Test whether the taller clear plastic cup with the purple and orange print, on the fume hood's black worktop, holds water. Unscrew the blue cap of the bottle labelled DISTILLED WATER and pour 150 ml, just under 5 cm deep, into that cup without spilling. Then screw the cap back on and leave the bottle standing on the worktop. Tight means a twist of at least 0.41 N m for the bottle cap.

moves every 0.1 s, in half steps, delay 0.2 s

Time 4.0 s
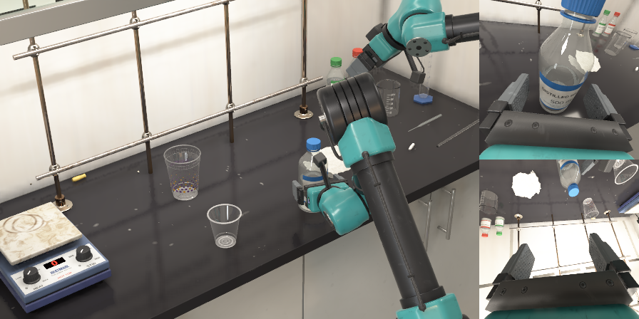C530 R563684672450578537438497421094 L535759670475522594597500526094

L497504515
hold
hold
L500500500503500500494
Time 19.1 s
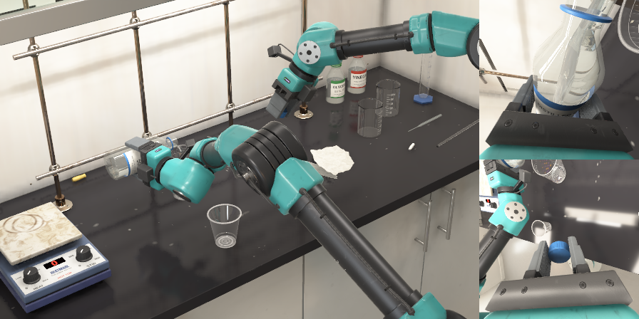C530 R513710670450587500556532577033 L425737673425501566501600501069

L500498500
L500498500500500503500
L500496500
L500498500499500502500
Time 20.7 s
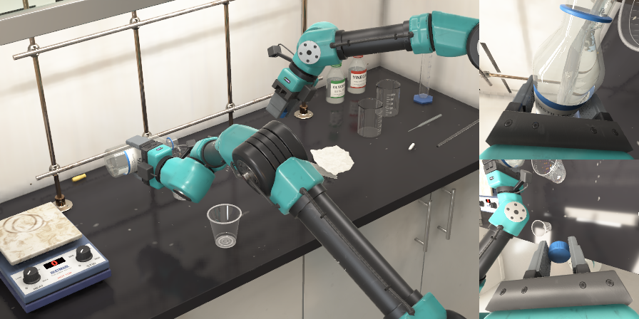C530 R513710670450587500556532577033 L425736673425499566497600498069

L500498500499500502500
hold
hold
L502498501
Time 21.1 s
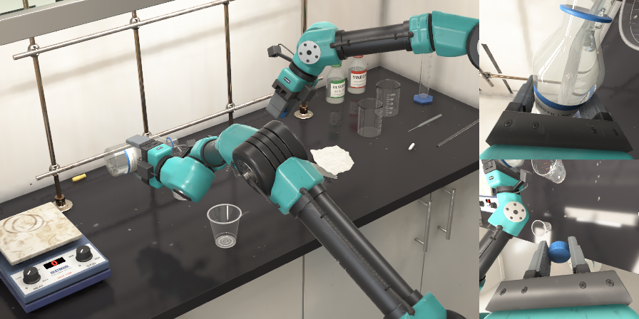C530 R513710670450587500556532577033 L425736673425499566496600497069

hold
L500498500
hold
hold
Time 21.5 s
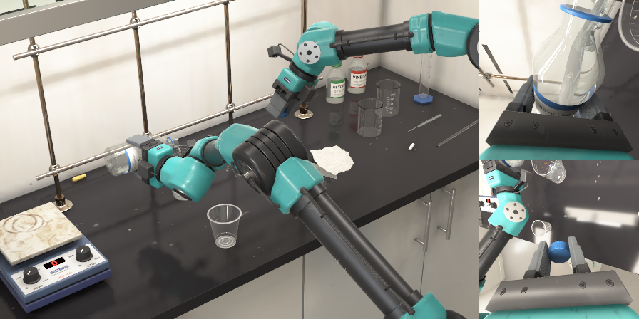C530 R513710670450587500556532577033 L426736673425499566496600497069

hold
hold
hold
hold
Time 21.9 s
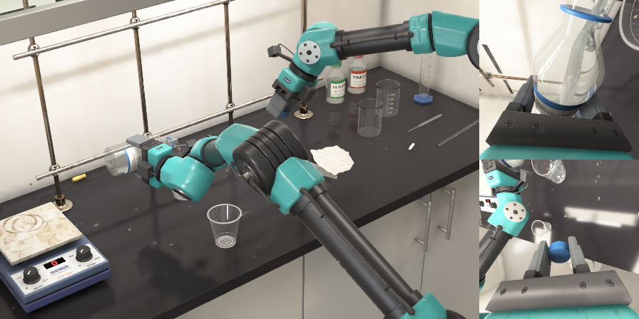C530 R513710670450587500556532577033 L425736673425499566496600497069

hold
hold
hold
L500500500
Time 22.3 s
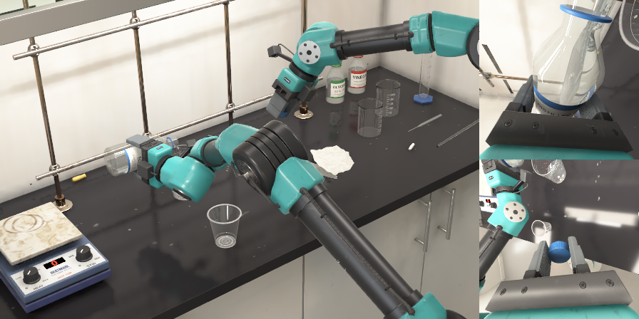C530 R513710670450587500556532577033 L425736673425499566496600497069

L500504500502500497500
L498508499507500490500
L498512499512500484500
L498514499517500480500
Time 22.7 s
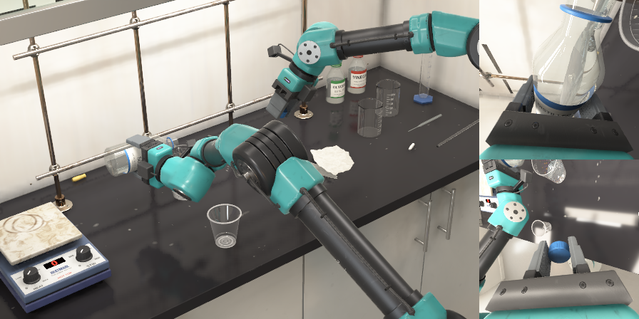C530 R513710670450587500556532577033 L425736673425500566497600497069

L500512500519500477500
L502508501519500474500
L504498501519500474500
L508488496519500474500
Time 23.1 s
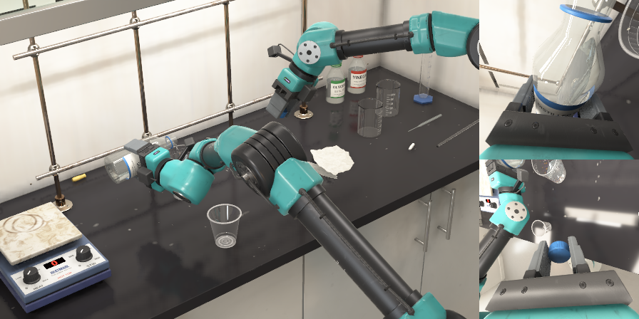C530 R513710670450587500556532577033 L425739673425503566511599509069

L516474475519500474500
L523462452518500476500
L532454436518500476500
L540458438517502477500
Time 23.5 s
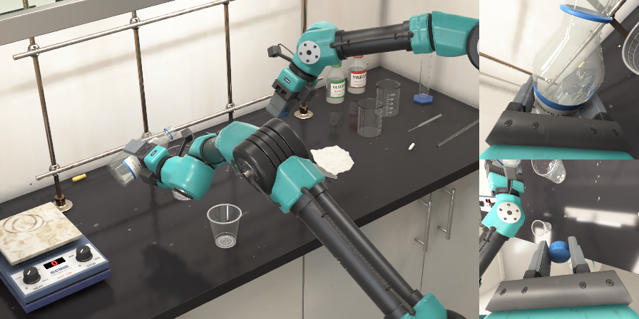C530 R513710670450587500556532577033 L427737671426508567531592523069

L560476462515508479500
L580500492516512482500
L592514513516514482500
L593518521516516485500
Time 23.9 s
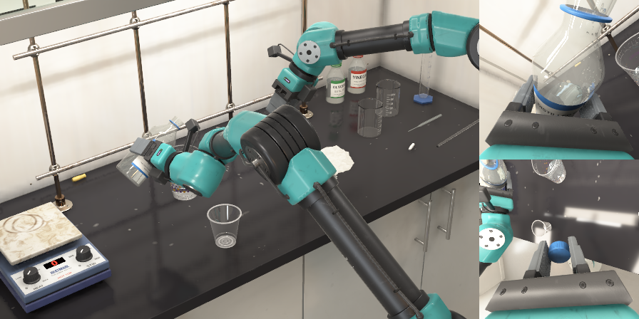C530 R513710670450587500556532577033 L437729659430511570547582533069

L591522524516518485500
L593524526515518483500
L594522524513518485500
L592520523515518486500
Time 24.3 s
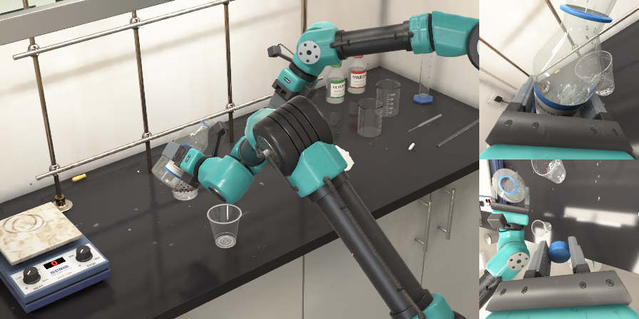C530 R513710670450587500556532577033 L456733663440511579561571536069

L591520522516518485500
L591520522516516485500
R496506499 L582518520514514488500
R493512500 L569516518510514490500
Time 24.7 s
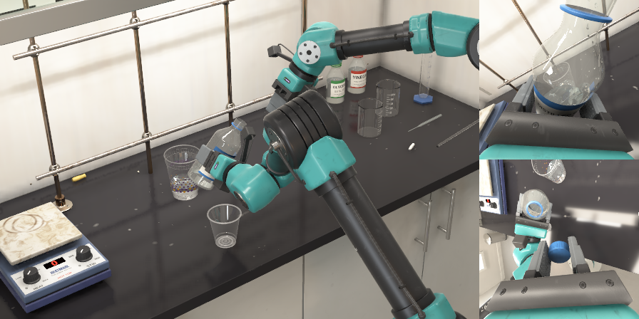C530 R513710670450587500556532577033 L477737668452508588573558535069

R492516501 L551512512509510491500
R493514500 L534506508506506495500
R493510500 L516502505
R496506499
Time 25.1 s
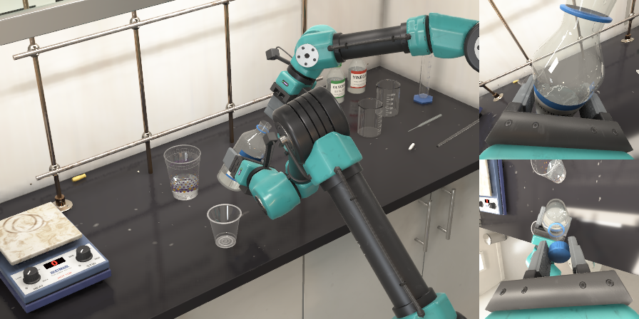C530 R512712670450587500556532577033 L492741672461504592581549532069

R497504500 L500500500
L500500500
hold
hold
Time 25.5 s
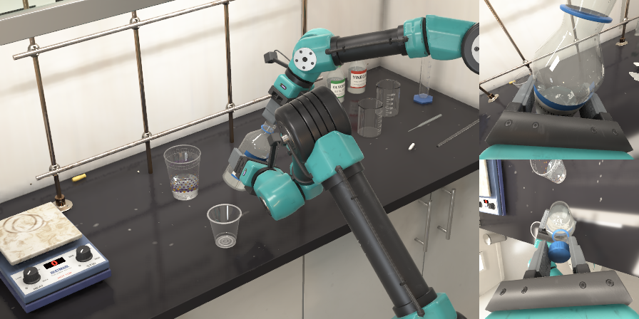C530 R511713670450587500556532577033 L494741672463503593582548532069

hold
hold
hold
hold
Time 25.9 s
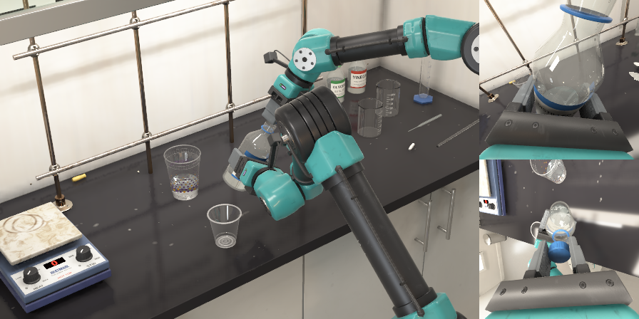C530 R511714670450587500556532577033 L494741672462503593582548532069

hold
hold
hold
hold
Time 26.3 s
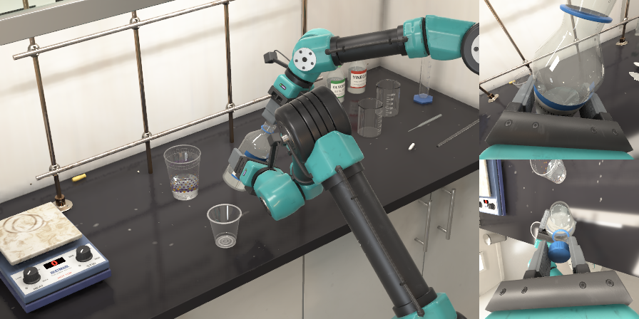C530 R511714670450587500556532577033 L494741672462503593582548532069

hold
hold
hold
hold
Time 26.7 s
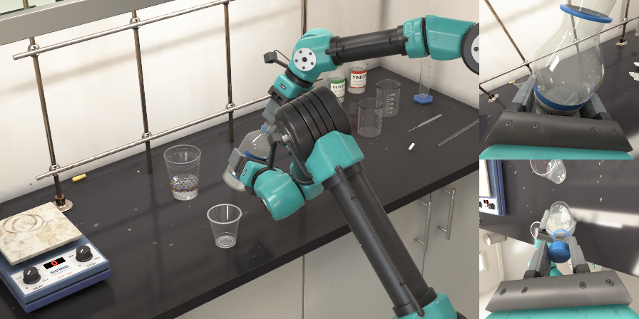C530 R511714670450587500556532577033 L494741672462503593582548532069

hold
R495510504
R491520509
R491520506
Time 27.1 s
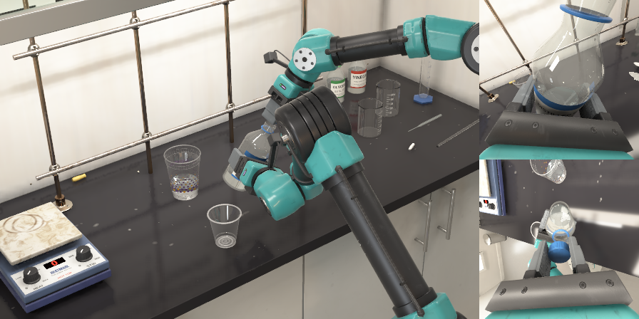C530 R511714670450587500556532577033 L494741672462503593582548532069

R492514501
R491514499
R492514501
hold
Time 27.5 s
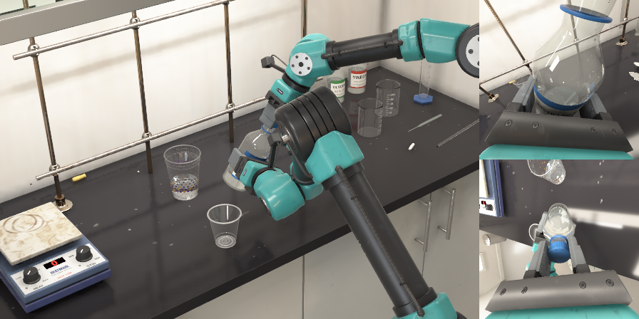C530 R509717671450587500556532577033 L494741672462503593582548532069

hold
hold
R500502500
hold
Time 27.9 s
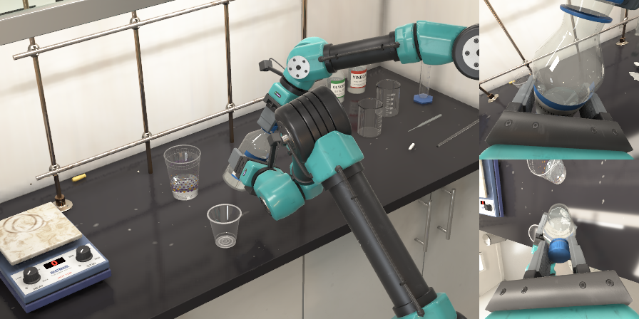C530 R508719671450587499556533577033 L494741672462503593582548532069

R500502500500504500504
R499500502488522499500
R499502502476544500500
R502502501463566500500
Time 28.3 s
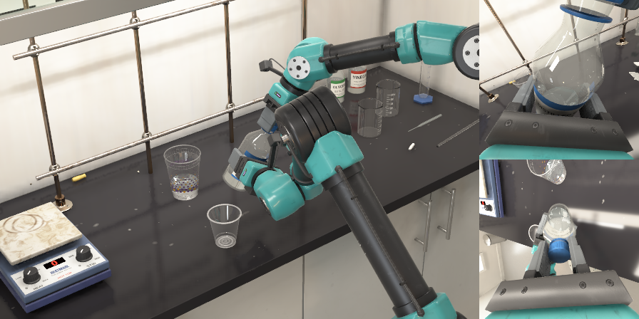C530 R508719671450587500556533576033 L494741672463503593582548532069

R502502501456582500500
R502502501451588499500 L500498500501500498500
R502502501451588499500
R503502500450588501500
